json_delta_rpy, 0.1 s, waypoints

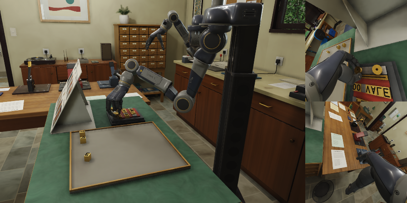R 340 -401 312, 0 0 -100, 97 -26 0, 96, tips 15 -12 123, 21 106 124, 4 106 125, -13 107 122, -28 104 102. L 511 166 49, -4 -5 -100, -66 -74 6, 20, tips 15 -28 124, 24 -63 125, 6 -63 125, -10 -40 63, -21 -39 57. Base. Camera 297 1156 446, 3 -95 -32, -100 -4 2

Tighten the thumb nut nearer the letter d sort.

{"right": {"position": {"x": -0.3, "y": 0.8, "z": 0.4}, "rotation": {"roll": -0.1, "pitch": -0.1, "yaw": 0.4}, "thumb": {"thumb_x": -0.1, "thumb_y": 0.1, "thumb_z": 0.0}}, "left": {"position": {"x": -0.4, "y": 0.2, "z": -0.4}, "rotation": {"roll": -0.2, "pitch": -0.1, "yaw": -19.9}, "grip": 0.06, "thumb": {"thumb_x": 2.1, "thumb_y": -18.2, "thumb_z": -5.0}, "index": {"index_x": -1.8, "index_y": 9.6, "index_z": -3.0}, "middle": {"middle_x": 0.1, "middle_y": 7.8, "middle_z": -3.0}, "ring": {"ring_x": 0.0, "ring_y": 0.0, "ring_z": -2.0}, "little": {"little_x": 1.0, "little_y": -0.5, "little_z": -2.1}}, "base": {"forward": 0.4, "left": -0.6, "turn_left": 0.0}}
